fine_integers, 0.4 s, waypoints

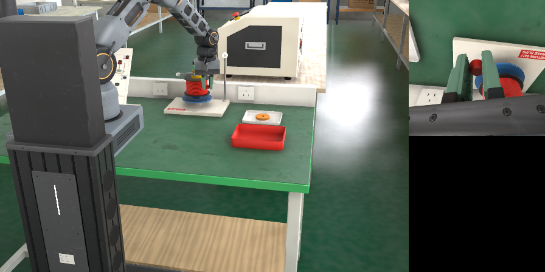R 515 -247 149, 1 0 -100, -31 95 0, 16. Base. Camera -1170 -646 651, 90 22 -38, 23 -97 -2
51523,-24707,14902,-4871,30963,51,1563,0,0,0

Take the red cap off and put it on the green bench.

43402,-29404,6961,-4871,30988,18,0,3,0,-3
